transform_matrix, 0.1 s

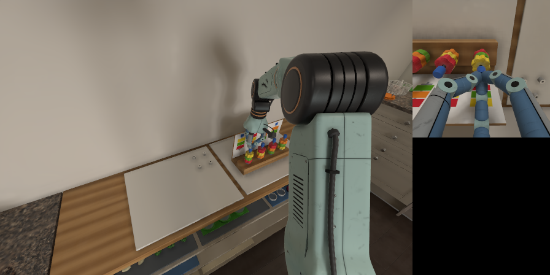R 454 -258 162, 0 0 -100, 51 86 0, 0, tips 0 -6 147, 7 4 147, -5 4 147. Base. Head -27 39. Camera 46 171 661, 69 -35 -64, -45 -89 0
matrix: -0.860 0.510 -0.005 0.454 0.510 0.860 0.005 -0.258 0.007 0.002 -1.000 0.162; gripper: 0.000; thumb: 0.000 -0.006 0.147; index: 0.007 0.004 0.147; middle: -0.005 0.004 0.147
base: 0.000 0.000 0.000
head: -0.472 0.688

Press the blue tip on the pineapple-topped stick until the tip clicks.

matrix: -0.860 0.510 -0.005 0.454 0.510 0.860 0.005 -0.257 0.006 0.002 -1.000 0.165; thumb: 0.000 0.004 0.142; index: -0.005 -0.003 0.140; middle: 0.008 -0.005 0.140
